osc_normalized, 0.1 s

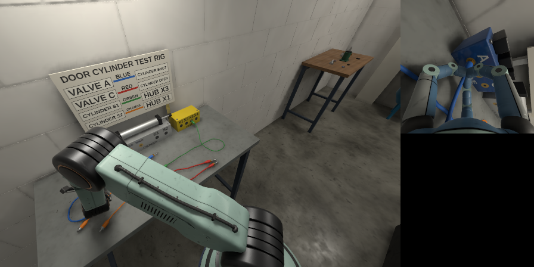R 691 103 43, 91 -22 -35, -3 -88 48, 0, tips 0 -8 131, 3 1 131, -10 5 131. Base. Camera 15 144 703, 44 -59 -68, -80 -59 0

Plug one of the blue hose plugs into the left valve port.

[-0.017, 0.002, 0.000, 0.000, 0.000, 0.000, 0.85, 0.000, -0.064, 0.018, 0.075, 0.043, 0.024, -0.063, 0.037, 0.024, 0.000, 0.000, 0.000]
